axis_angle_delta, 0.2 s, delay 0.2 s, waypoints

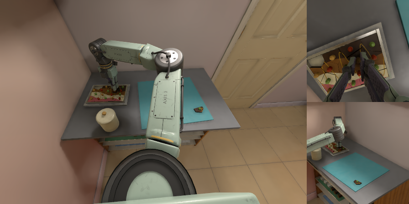R 776 211 56, 0 0 -100, -41 -91 0, 11. Base. Camera 232 -5 540, 63 -4 -77, -7 -100 0

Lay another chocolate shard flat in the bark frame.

position: 0.0 0.0 -1.1; rotation: -0.83 -0.17 0.53 0.4; gripper: 0.9
base: 0.0 0.0 0.0
